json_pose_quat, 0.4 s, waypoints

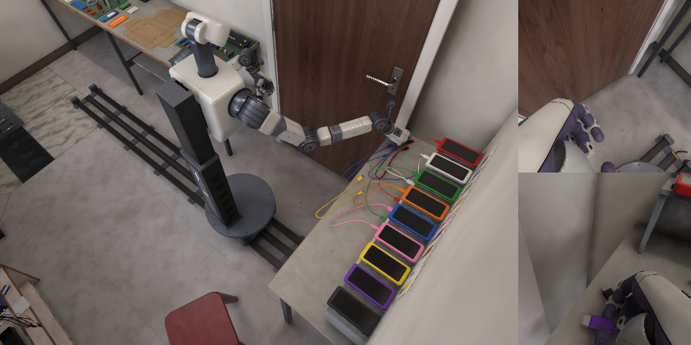R 660 -570 792, 44 11 -89, 25 -97 0, 4, tips 19 33 106, 19 59 108, 6 43 68, -9 40 60, -21 39 54. L 365 63 873, -51 -44 -74, -86 21 46, 14, tips 17 -26 106, 17 -67 108, 7 -43 74, -10 -40 66, -21 -39 60. Base. Camera -436 -925 2104, 31 45 -84, 72 -68 -10
{"right": {"position": [0.660, -0.570, 0.792], "rotation": [0.027, -0.965, -0.124, -0.230], "gripper": 0.004, "thumb": [0.019, 0.033, 0.106], "index": [0.019, 0.059, 0.108], "middle": [0.006, 0.043, 0.068], "ring": [-0.009, 0.040, 0.060], "little": [-0.021, 0.039, 0.054]}, "left": {"position": [0.365, 0.063, 0.873], "rotation": [0.359, 0.629, -0.689, -0.009], "gripper": 0.014, "thumb": [0.017, -0.026, 0.106], "index": [0.017, -0.067, 0.108], "middle": [0.007, -0.043, 0.074], "ring": [-0.010, -0.040, 0.066], "little": [-0.021, -0.039, 0.060]}, "base": [0.000, 0.000, 0.000]}

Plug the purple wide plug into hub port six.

{"right": {"position": [0.661, -0.570, 0.810], "gripper": 0.001, "thumb": [0.019, 0.040, 0.103], "index": [0.020, 0.051, 0.104], "middle": [0.006, 0.043, 0.064], "ring": [-0.010, 0.041, 0.058], "little": [-0.021, 0.040, 0.052]}, "left": {"gripper": 0.015, "thumb": [0.017, -0.026, 0.107], "middle": [0.007, -0.043, 0.075], "little": [-0.021, -0.039, 0.059]}}
